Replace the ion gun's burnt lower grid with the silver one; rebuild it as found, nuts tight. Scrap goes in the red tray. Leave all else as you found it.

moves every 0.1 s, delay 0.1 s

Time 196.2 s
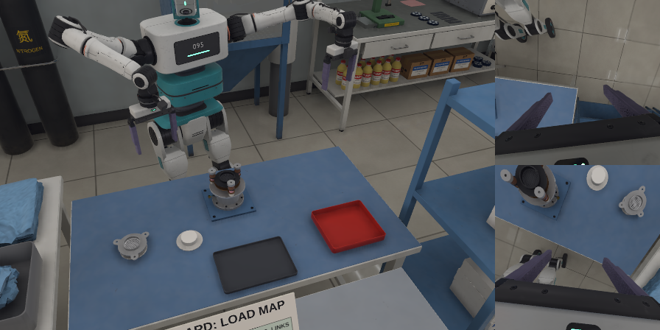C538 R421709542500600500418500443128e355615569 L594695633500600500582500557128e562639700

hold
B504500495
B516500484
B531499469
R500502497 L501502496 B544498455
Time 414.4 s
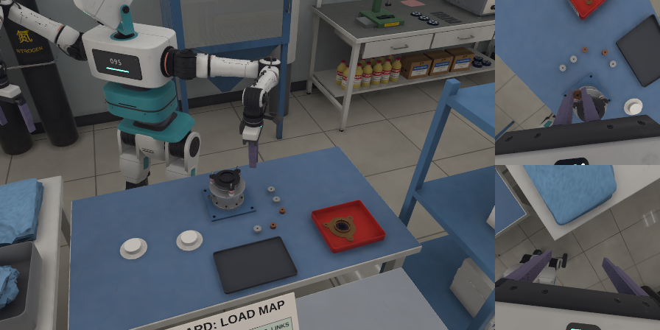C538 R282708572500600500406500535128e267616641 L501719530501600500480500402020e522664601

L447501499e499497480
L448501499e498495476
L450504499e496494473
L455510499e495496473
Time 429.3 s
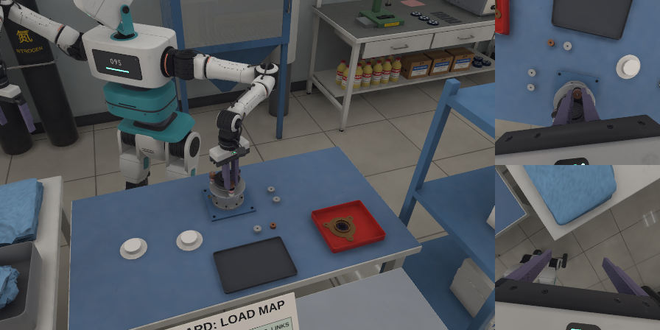C538 R282708571500600500406500535128e267616641 L487731514500600500421500439020e519661582

hold
hold
L500504500
L500507500
L500505500
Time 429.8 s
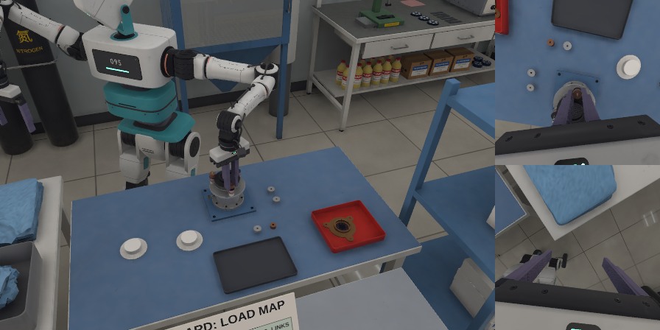C538 R282708572500600500406500535128e267616641 L487732514500600500421500439020e519661582

hold
hold
L500501500500500500518
hold
hold
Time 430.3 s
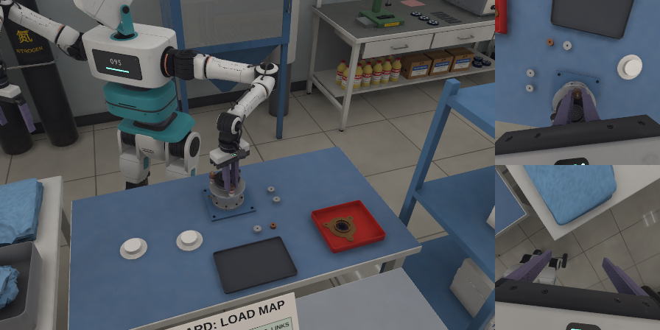C538 R282708572500600500406500535128e267616641 L487733514500600500421500439028e519661582

hold
hold
hold
L500494500
L500484500
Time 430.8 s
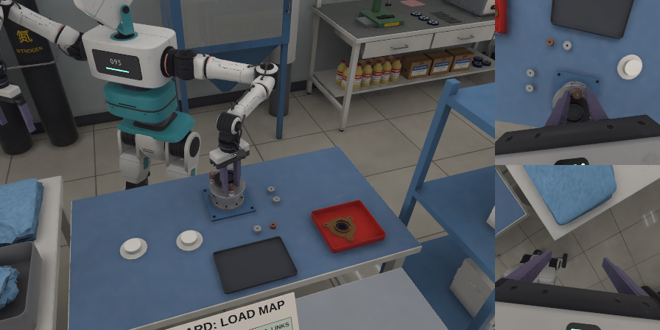C538 R282708572500600500406500535128e267616641 L487732514500600500421500439038e519661582

L508477496500499500500
L522477488500497500500
L534483482500495500500
L541493478500495500500
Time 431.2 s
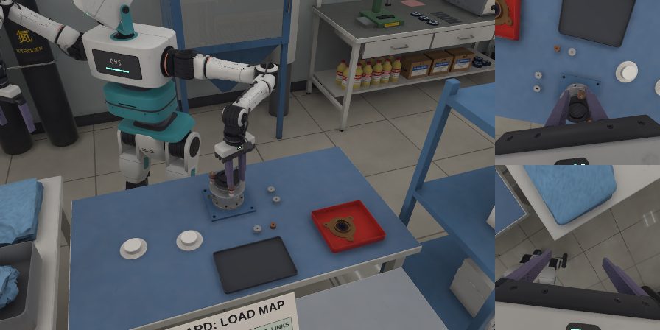C538 R282708572500600500406500535128e267616641 L496723509500600500423500436038e518660581

L544501476500495500500
L545505476500495499500
L541514478500495499500
L535527481499495499500
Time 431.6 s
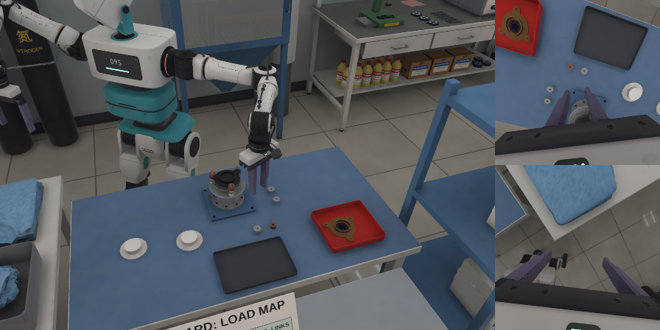C538 R282708572500600500406500535128e267616641 L515725499499600501429500430038e516659574

L528539486499495499500
L519546490499495499500
L511549494499495499500
L506548497500495499500e493505486
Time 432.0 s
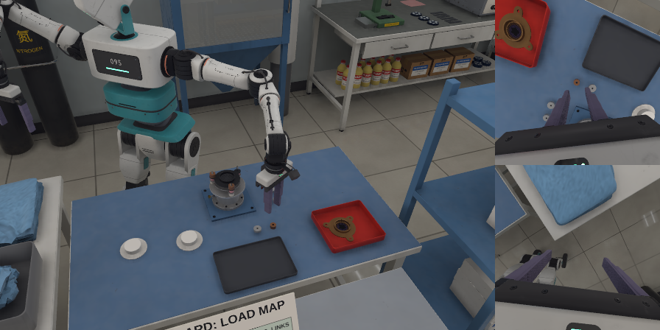C538 R282708572500600500406500535128e267616641 L524744494499600500434500425038e513661567

L503539498e493503488
L501524499499499499500
L500512500
L500505500
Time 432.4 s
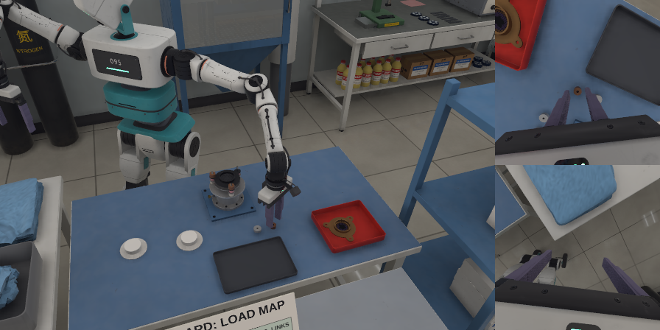C538 R282708572500600500406500535128e267616641 L525756494500600500436500423038e510663563

L500502500
L500501500
hold
hold
L500504500
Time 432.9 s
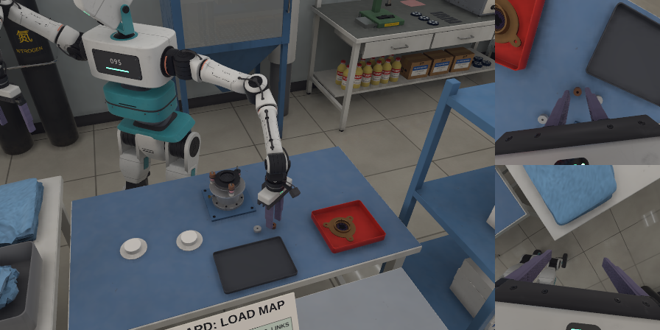C538 R282708572500600500406500535128e267616641 L525757494501600500436500423038e510663563

L499509501
L499511501
L500511500
L500507500
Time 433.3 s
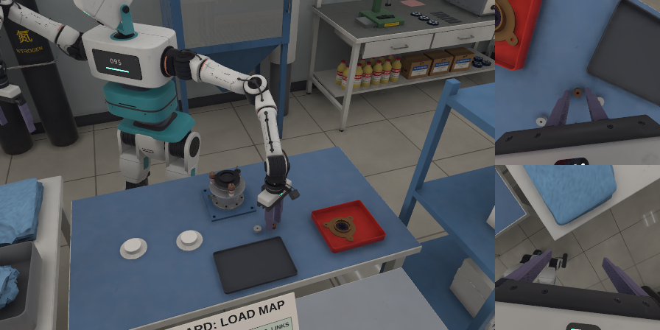C538 R282708572500600500406500535128e267616641 L524760494501600500436500423038e509664562

L500503500
L500501500
hold
hold
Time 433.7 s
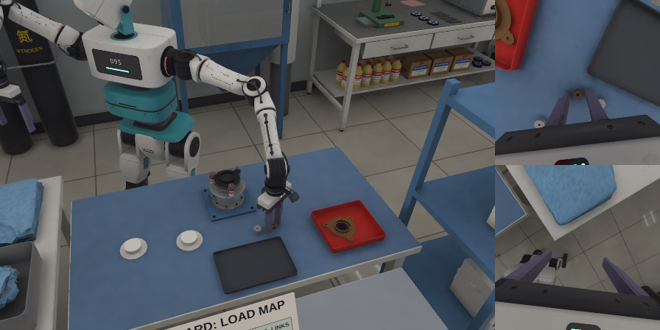C538 R282708572500600500406500535128e267616641 L524762494501600500436500423038e509664561

L500500500500500501462
hold
L500500500500500500500
hold
hold
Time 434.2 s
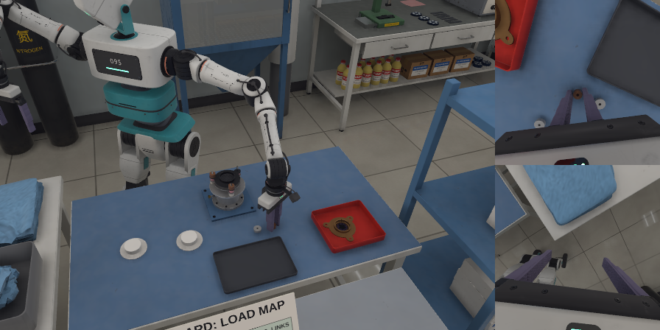C538 R282708572500600500406500535128e267616641 L524762494500600500436500423021e509664561

hold
L500498500
L500492500
L499483500500498500500
L499467501500491500500
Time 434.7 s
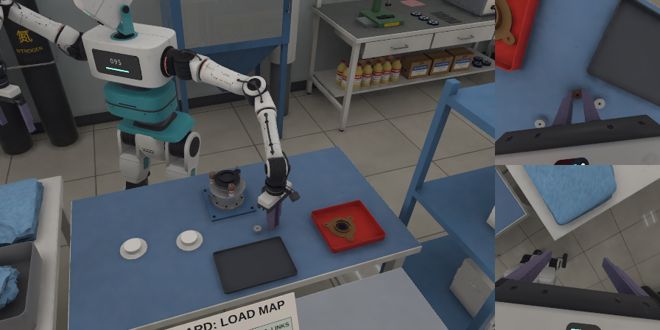C538 R282708571500600500406500535128e267616641 L524759494500600500437500423021e510663563

L498453502500483500500
L497447505500478500500
L494447508501477500500
L490450513501478501500
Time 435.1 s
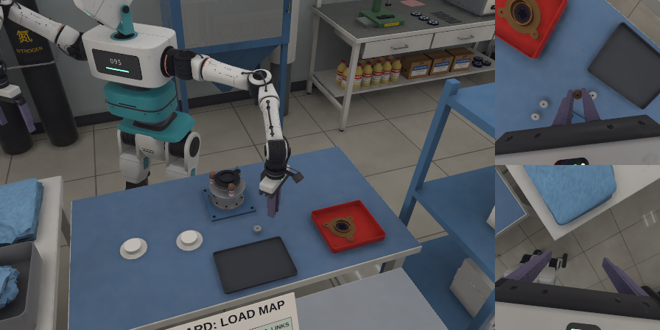C538 R282708572500600500406500535128e267616641 L523739496500600499459499409021e515660571

L485454520501478501500
L479465529501478500500
Re500500500 L473478537501478500500e510507532
L468489542501477501500e509510534
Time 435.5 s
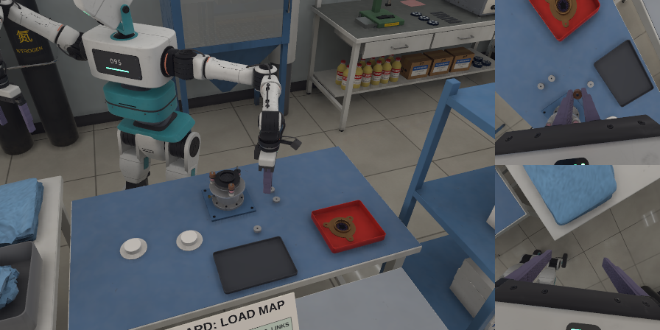C538 R282708572500600500406500535128e267616641 L516721506501600499492499400021e519661583

L466497544501477501500e507509534
L466501544501478501500e505508533
L467503544501478501500e503507531
L469508541501479502500e501507528
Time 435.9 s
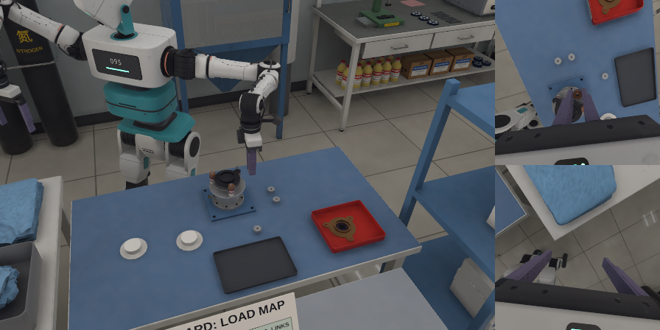C538 R282708572500600500406500535128e267616641 L501719525501600499526498404021e521665598

L473513535502481502500
L484515521502488501500
L494513508501496501500
L499508501
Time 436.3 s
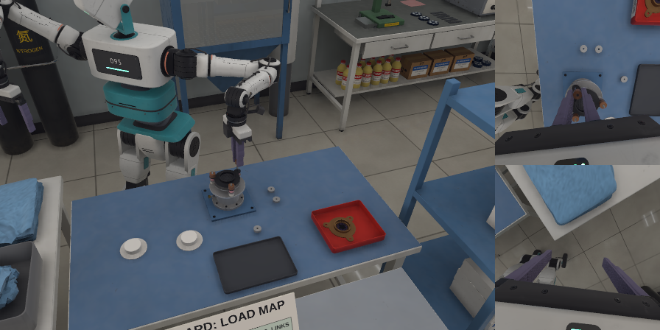C538 R282708572500600500406500535128e267615641 L492724537501600500547500412021e521666605

L500504500
L500502500
hold
hold
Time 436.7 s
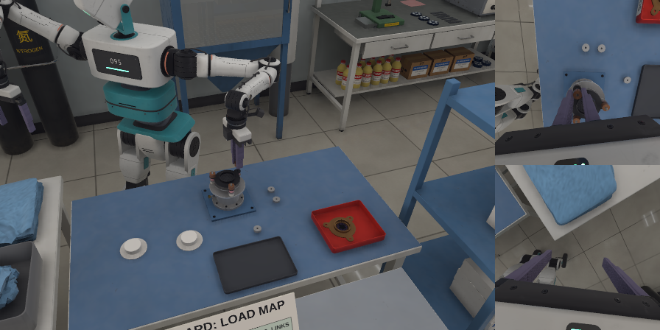C538 R282708572500600500406500535128e267615641 L492726537500600500547500412021e521666606

L500501500
L500503500
L500505500
L500506500
L500505500
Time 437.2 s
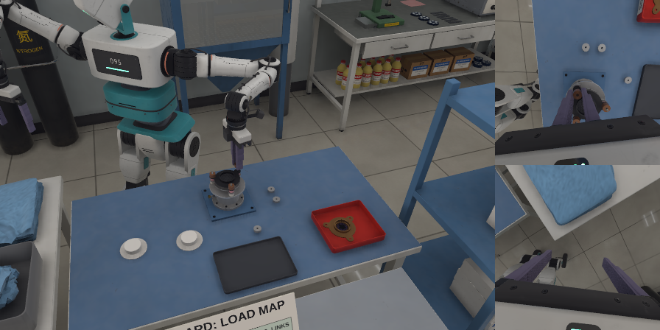C538 R282708572500600500406500535128e267615641 L492728537500600500547500412021e521666606

L500505500
L500506500
L500506500
L500504500
